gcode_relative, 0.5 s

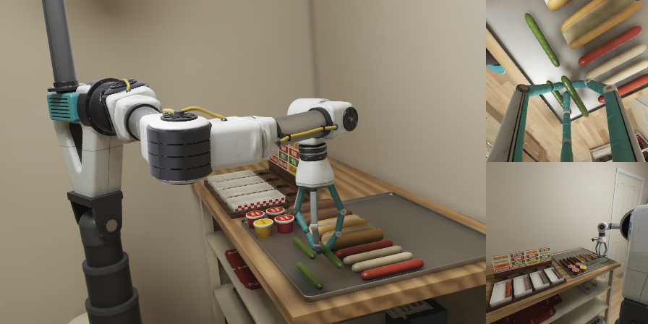R 245 -543 56, 0 0 -100, 2 -100 0, 16, tips 0 -13 198, 15 9 200, -11 6 198. Base. Camera -560 -1188 504, 66 71 -23, 71 -69 -10

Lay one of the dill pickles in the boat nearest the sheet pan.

G91 G1 X-0.1 Y0.3 Z1.6 A0.0 B0.0 C0.0 S1.3
M100 (index) 0.5 -1.2 0.2
